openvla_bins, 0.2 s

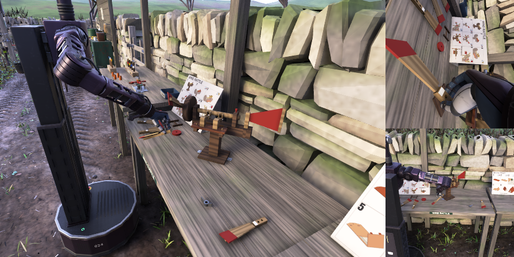R -126 10 1008, 50 85 15, 34 -35 87, 12, tips 13 25 104, 20 50 105, 4 50 105, -8 35 47, -19 35 43. Base. Camera 617, 3 -90 -44

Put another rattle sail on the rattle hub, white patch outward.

129 121 148 114 136 106 2 128 128 128 128 128 128 128 128 128 128 128 128 128 128 128 128 128 128
